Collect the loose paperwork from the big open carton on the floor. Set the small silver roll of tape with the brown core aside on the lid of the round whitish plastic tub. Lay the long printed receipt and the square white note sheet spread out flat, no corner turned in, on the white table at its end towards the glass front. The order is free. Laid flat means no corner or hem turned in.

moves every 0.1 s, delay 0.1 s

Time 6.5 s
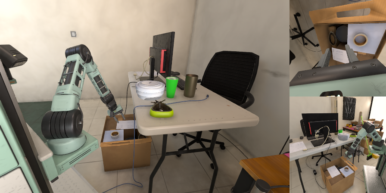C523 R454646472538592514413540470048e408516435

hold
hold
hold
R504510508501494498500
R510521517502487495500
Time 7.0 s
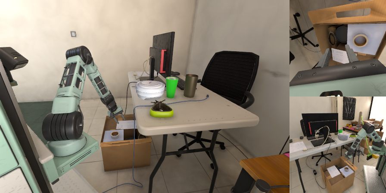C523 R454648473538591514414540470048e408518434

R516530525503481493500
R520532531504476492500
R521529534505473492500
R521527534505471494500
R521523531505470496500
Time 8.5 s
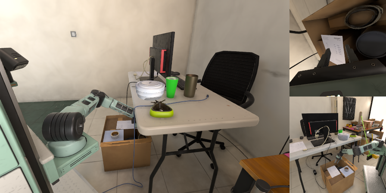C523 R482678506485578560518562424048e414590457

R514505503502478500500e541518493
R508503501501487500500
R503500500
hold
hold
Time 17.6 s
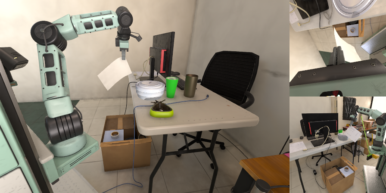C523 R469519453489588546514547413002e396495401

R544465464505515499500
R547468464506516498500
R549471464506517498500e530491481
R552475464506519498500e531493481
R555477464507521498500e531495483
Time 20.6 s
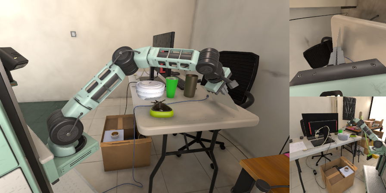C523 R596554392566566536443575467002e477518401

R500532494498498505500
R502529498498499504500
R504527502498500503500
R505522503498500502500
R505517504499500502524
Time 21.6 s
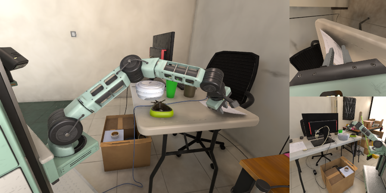C523 R599574391559573535437568462026e485527401

hold
hold
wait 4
R491491496
R484484492
R480476490
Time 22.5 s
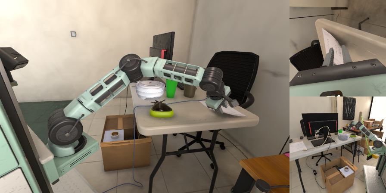C523 R598573391559573535437568462026e484526401

R479472492
R474466495499499500500
R467464498499498501506
R458466504499497502500e466475507
R449469509498496503521
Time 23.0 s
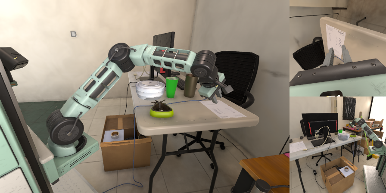C523 R586558387558573535438568461026e473514401

R443475514498494503500
R440479518498492504538
R437484522497491505500
R436487525497491505515
R435490527497490506500e445484504
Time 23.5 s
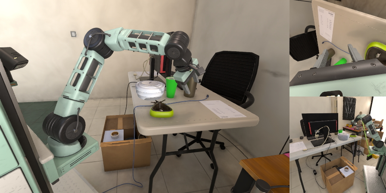C523 R556546394550578538439563452064e448500404

R435493528496489506510e448490507
R436497529496489506500
R436501531496489506506
R436505532495489506500
R437509533495489505500
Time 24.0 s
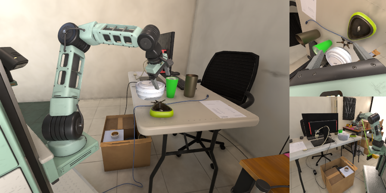C523 R520544409533585541444552436095e420496407

R438513533495489505500
R440517533494490506500
R443522534494490506500e456520516
R446526534493491505503e457522513
R449531533493493504500
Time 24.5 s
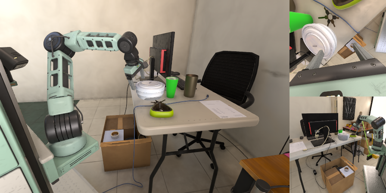C523 R491552424519591537452542423095e396504417

R452537533492494504500
R458542531492495503500
R462546530492496503500
R467550529492497502500
R471553528493498501500
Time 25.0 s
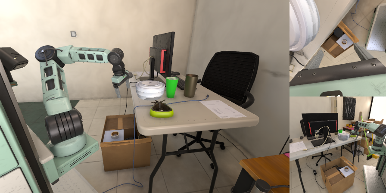C523 R465574442510597524459526413098e376520424

R474555526493499501500
R477556524493499501500
R480556522494499500500
R481556521495499499500
R482555520495499499500
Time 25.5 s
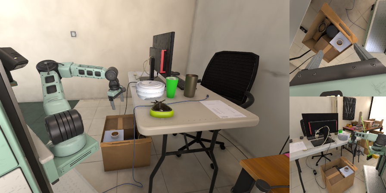C523 R454601454509599512460515409098e365538431

R484556520495499500500e490538511
R485556519496499500500e491539510
R486555518496499499500e493538508
R486553517496499499500e494537506
R487553517497499499500e495537505
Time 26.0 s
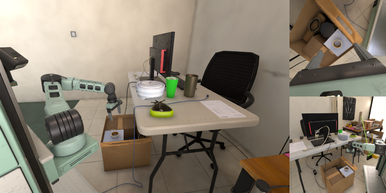C523 R444634465511599502462506408098e359558436

R488553517497499499500e496536504
R489551516497499499500e499536504
R489549515497499499500
R490547513498499499500
R492540511498499500500
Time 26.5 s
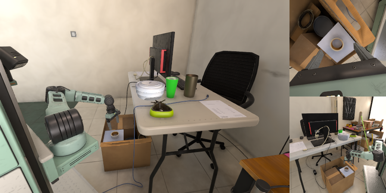C523 R438662474513599496464501407098e358577438

R494530508499500500500
R497516505
hold
hold
hold
hold
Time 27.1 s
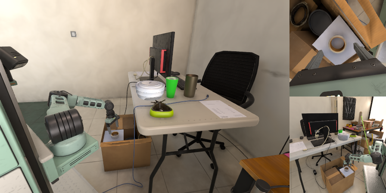C523 R436673476513599495464500407098e359585439

hold
hold
R501499499
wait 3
R500511500e501511500
R501521499e502518500
R502526499
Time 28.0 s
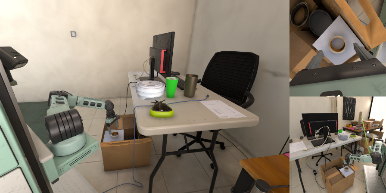C523 R436674476513599495464500407098e360587439

R502524499
R502522499
R503519498
R501511499
hold
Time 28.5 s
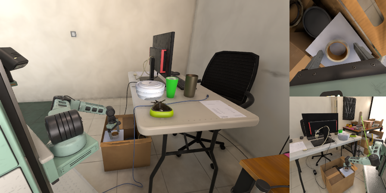C523 R438687476513599495464500407098e362595440

hold
R500499500500499500466
hold
hold
hold
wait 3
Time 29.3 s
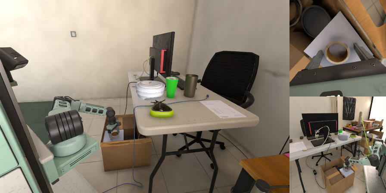C523 R438688476513599495465500406098e362595440

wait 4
R500499500500500500490
hold
hold
R500486499
R501473499500500499500
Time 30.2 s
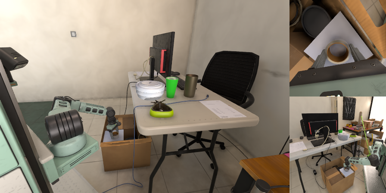C523 R438688476513599495465500406071e363595440

R501463499e493481498
R502459497500499499500e494479498
R503456497e494475498
R504454497501499499500e495473498
R505453496
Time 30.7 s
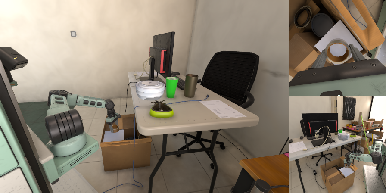C523 R439667475514599496466501406071e359584439

R505451496500499499500
R505450496500498499500e497473496
R505450496500498499500e497474495
R506448496e498473495
R506449496500499499500
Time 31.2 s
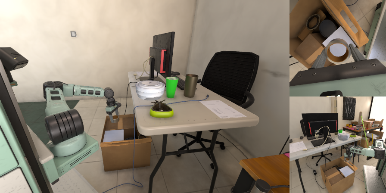C523 R442642473516599497468502405071e358569437

R506446495501498499500
R507446495501498499500
R508445495
R508444495500499499500e504474494
R508444495500498498500e505476494
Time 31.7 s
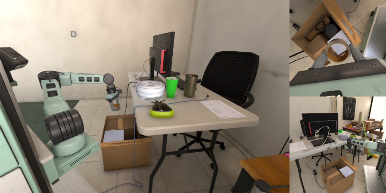C523 R446613471517599498470504405071e359553434

R509442494501498498500e506474493
R509442494501498499500
R510441494
R511442494500498499500
R512440493
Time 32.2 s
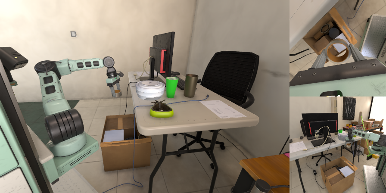C523 R451583468519598500474505404071e363539430

R513440493501499499500
R514440493501499499500
R516441492501498499500
R519439492501498499500
R523441491501499499500
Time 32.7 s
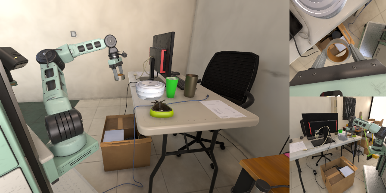C523 R457555465521598502477507403071e373524426

R528443490
R537449489
R545459487500501500500
R553481487500502501500
R558503488499504502500
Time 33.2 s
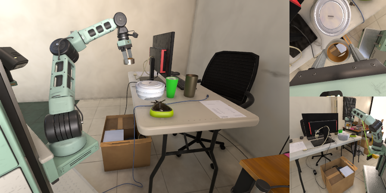C523 R478526459521598502477507403071e395511425

R554522491498505503500
R547533493498506504500
R538539496498505503500
R532539497498505502500
R525534498499504502500
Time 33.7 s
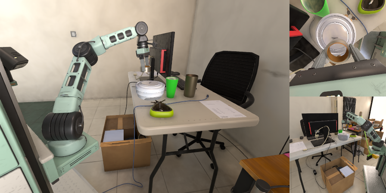C523 R503540456515599497468502405071e418514432

R518525498499503501500
R509512499500502500500
hold
R500499499
hold
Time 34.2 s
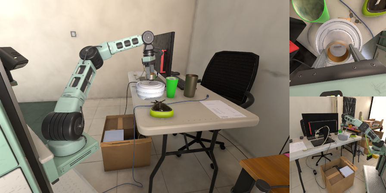C523 R510550456514599495464501407071e425519435

R499500499
R498506500
R498512501
R498514501499500501500
R498513500
R499511500
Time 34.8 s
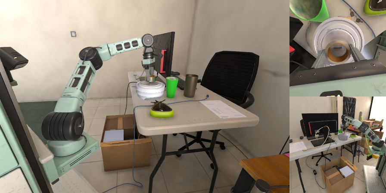C523 R510554456513599495463500407071e423521437

R499508500500500500526
R499504500
hold
hold
hold
